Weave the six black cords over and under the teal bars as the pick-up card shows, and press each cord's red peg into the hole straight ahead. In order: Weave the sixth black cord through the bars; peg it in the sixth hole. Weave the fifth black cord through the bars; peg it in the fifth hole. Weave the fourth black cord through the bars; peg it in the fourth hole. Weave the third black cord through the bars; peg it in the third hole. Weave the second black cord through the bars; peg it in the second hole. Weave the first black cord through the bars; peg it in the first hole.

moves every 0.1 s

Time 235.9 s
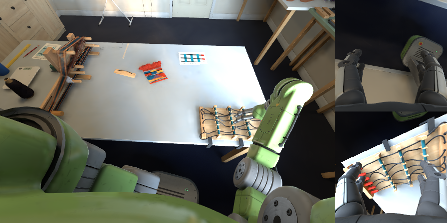C559 R601649319500600500406500534126t518426646i518574646m482574646r482426646e564611256 L382665277500600500599500514126t518574647i518426647m482426647r482574647e452625256

R476487505500472500500
R485492503500483501500
R493496501500492501500
hold
hold
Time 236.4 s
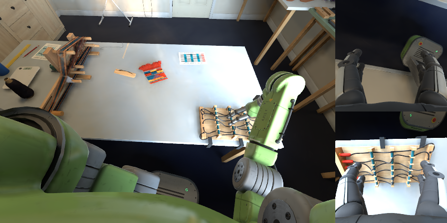C559 R594645321500600500400500506126t518426646i518574647m482574647r482426647e562607255 L382665277500600500599500514126t518574647i518426647m482426647r482574647e452625256

hold
R500499499500500500500
hold
hold
hold
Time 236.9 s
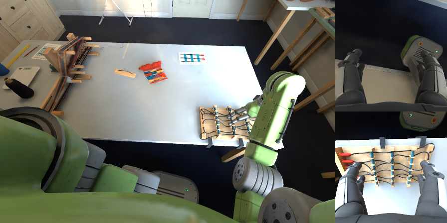C559 R594645321500600500400500506126t518426646i518574647m482574647r482426647e562607256 L382665277500600500599500514126t518574647i518426647m482426647r482574647e452625256

hold
hold
hold
hold
hold
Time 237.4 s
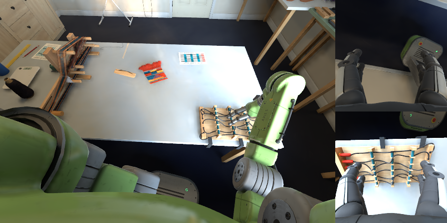C559 R594645321500600500400500506126t518426646i518574647m482574647r482426647e562607256 L382665277500600500599500514126t518574647i518426647m482426647r482574647e452625256

done
